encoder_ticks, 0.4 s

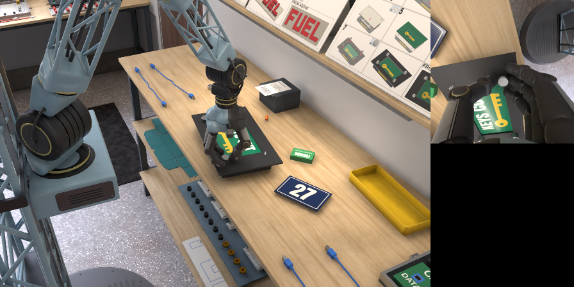R joints 46 24 47 134 -33 34 -133, 507 -32 78, 0 0 -100, -94 33 0, 22, tips 0 -22 176, 30 15 177, 0 24 179, -30 14 176. Torso joints 487. Camera 98 -1019 869, 29 77 -57, 93 -37 -2
2566,2325,2587,3573,1670,2432,536,22,0,-22,176,30,15,177,0,24,179,-30,14,176,487

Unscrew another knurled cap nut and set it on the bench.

2499,2298,2504,3575,1738,2409,794,27,0,-26,176,30,19,177,0,28,179,-30,17,176,487
